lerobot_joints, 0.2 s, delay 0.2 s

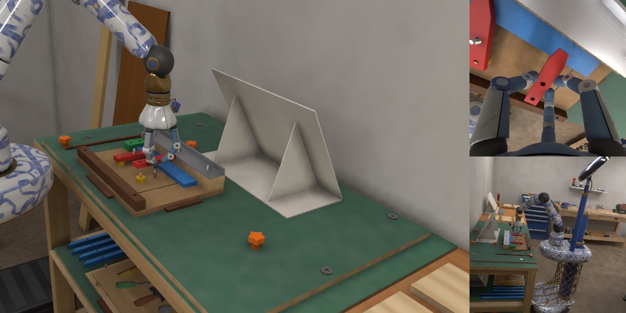R joints -20 33 -53 114 34 50 39, 441 -158 88, 0 0 -100, -1 -100 0, 24, tips 0 -25 147, 12 11 144, -14 12 144. Torso joints 532. Base. Camera -131 -1149 593, 59 70 -39, 78 -62 8
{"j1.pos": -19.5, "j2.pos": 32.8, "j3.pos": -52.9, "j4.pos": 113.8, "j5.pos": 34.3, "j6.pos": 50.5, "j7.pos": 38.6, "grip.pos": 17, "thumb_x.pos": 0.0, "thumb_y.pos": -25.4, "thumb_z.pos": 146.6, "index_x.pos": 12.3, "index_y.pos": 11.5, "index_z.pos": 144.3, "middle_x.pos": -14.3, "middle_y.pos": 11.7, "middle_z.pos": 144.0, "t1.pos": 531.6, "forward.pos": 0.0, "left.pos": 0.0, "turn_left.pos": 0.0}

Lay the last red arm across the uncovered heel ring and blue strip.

{"j1.pos": -15.7, "j2.pos": 34.5, "j3.pos": -50.5, "j4.pos": 111.7, "j5.pos": 36.5, "j6.pos": 53.4, "j7.pos": 37.0, "grip.pos": 7, "thumb_x.pos": 0.0, "thumb_y.pos": -16.2, "thumb_z.pos": 143.1, "index_x.pos": 10.1, "index_y.pos": 5.8, "index_z.pos": 142.5, "middle_x.pos": -12.3, "middle_y.pos": 6.8, "middle_z.pos": 142.4, "t1.pos": 531.6, "forward.pos": 0.0, "left.pos": 0.0, "turn_left.pos": 0.0}
